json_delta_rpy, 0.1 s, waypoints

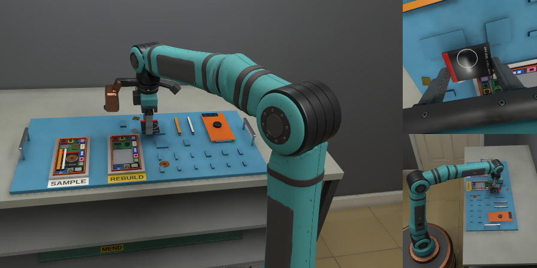R 638 304 58, 0 0 -100, -100 -6 0, 71. Camera -384 334 710, 82 -17 -55, -15 -99 8

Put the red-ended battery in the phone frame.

{"arm": {"position": {"x": -54.8, "y": 40.3, "z": 1.7}, "rotation": {"roll": 0.3, "pitch": 0.1, "yaw": 0.5}, "grip": 0.63}}
